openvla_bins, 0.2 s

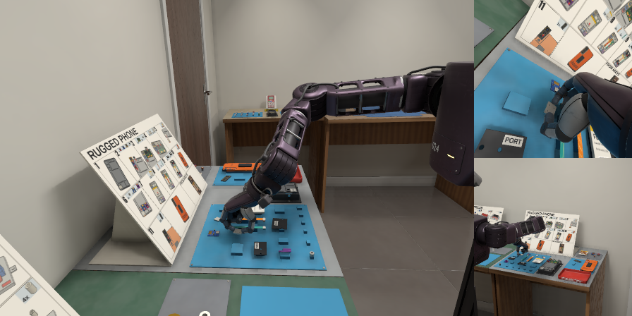R 2 181 683, 4 95 32, -92 -9 37, 8, tips 14 23 91, 15 53 92, 5 36 58, -8 35 51, -18 34 47. Base. Camera 411, -4 -95 -32

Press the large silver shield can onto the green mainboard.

130 112 136 130 144 134 17 128 128 128 128 128 128 128 128 128 128 128 128 128 128 128 128 128 128
